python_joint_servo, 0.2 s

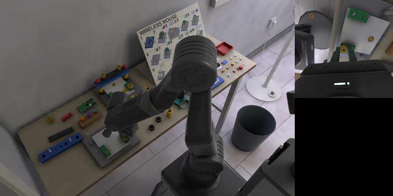R joints -42 20 113 0 47 -69, 347 170 61, 0 0 -100, 93 35 0, 25. Torso joints 365. Base. Camera -125 396 945, 51 -38 -77, -62 -79 -2
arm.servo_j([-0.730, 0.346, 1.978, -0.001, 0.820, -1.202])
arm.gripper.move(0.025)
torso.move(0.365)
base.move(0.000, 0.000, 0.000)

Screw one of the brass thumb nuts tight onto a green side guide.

arm.servo_j([-0.730, 0.347, 1.976, 0.000, 0.821, -0.715])
arm.gripper.move(0.000)
